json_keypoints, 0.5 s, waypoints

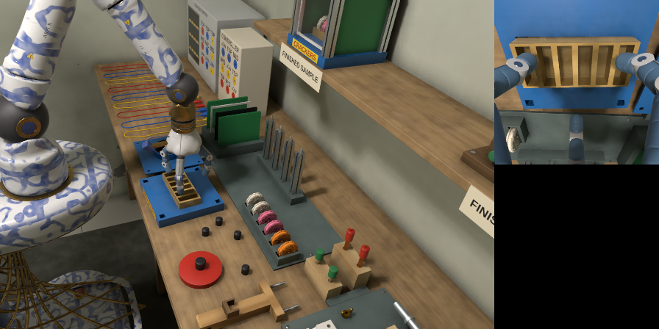R 402 -57 65, 0 0 -100, 45 89 0, 92, tips 0 -52 147, 45 26 147, -50 29 146. Base. Camera 168 -888 737, 36 72 -59, 91 -40 7
{"arm": {"points": [402.1, -57.6, 184.9, 376.8, -107.5, 64.9, 427.4, -7.4, 65.0], "thumb": [0.0, -52.4, 146.7], "index": [45.3, 26.0, 146.8], "middle": [-50.0, 28.5, 146.5]}, "base": [0.0, 0.0, 0.000]}

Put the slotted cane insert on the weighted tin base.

{"arm": {"points": [417.4, -58.4, 164.6, 393.0, -106.5, 44.5, 441.6, -9.7, 44.7], "thumb": [0.0, -52.3, 146.8], "index": [45.1, 26.0, 146.9], "middle": [-44.7, 26.0, 146.5]}, "base": [0.0, -0.1, 0.000]}
